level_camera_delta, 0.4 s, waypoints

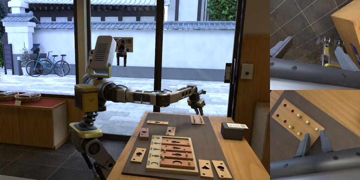R 462 465 1608, 40 86 33, 63 0 -78, 26. L -121 183 2176, 0 100 0, 55 0 -83, 110. Base. Camera 1403, 0 19 98, 100 -2 0

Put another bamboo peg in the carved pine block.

R532521585500505499500 L500500500 B500500500
